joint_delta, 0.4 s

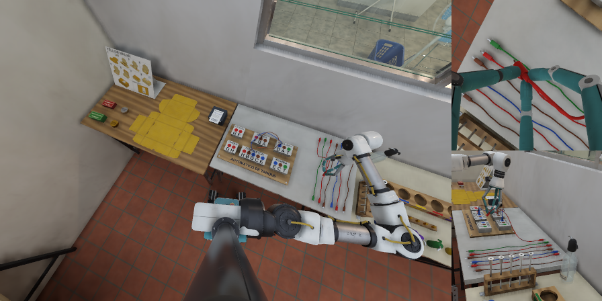R joints 93 100 -90 117 97 -104 32, 296 -569 216, -22 5 -97, 94 -23 -23, 7, tips 0 -15 200, 6 4 200, -6 3 199. Torso joints 410. Base. Camera 39 -8 1108, 36 3 -93, 8 -100 -1

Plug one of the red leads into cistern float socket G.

R499379540429484526555493t500507498i497493498m502498499 B500500500
